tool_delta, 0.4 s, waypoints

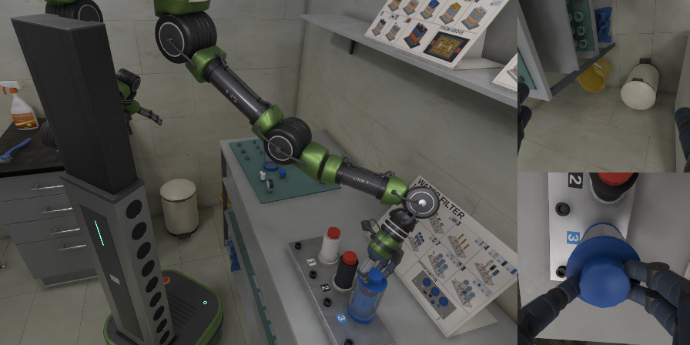R 327 675 538, 1 100 2, 88 -2 47, 36, tips 0 -27 145, 12 26 146, -12 25 146. L -493 646 1302, 34 90 27, -92 37 -7, 126, tips 0 75 145, 12 -74 147, -12 -74 147. Base. Camera 883, 2 56 83, 100 -4 0

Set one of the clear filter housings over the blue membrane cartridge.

R501502501501501459509t500496500i500506500m500505500 L500500500 B500500500
